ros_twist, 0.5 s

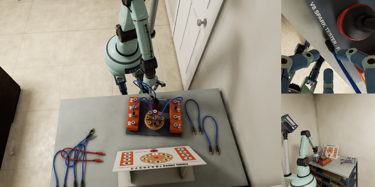R 347 -11 86, 12 3 -99, 0 -100 -3, 33, tips 0 -24 147, 21 12 147, -21 13 147. Base. Camera 906 -359 1213, -44 21 -87, 44 90 0

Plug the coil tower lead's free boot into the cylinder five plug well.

twist: {linear: {x: 0.019, y: -0.010, z: -0.080}, angular: {x: -0.01, y: 0.05, z: -0.41}}
gripper: {position: 0.033}
thumb: {thumb_x: 0.000, thumb_y: 0.000, thumb_z: 0.000}
index: {index_x: 0.000, index_y: 0.000, index_z: 0.000}
middle: {middle_x: 0.000, middle_y: 0.000, middle_z: 0.000}
cmd_vel: {linear: {x: 0.000, y: 0.000}, angular: {z: 0.000}}
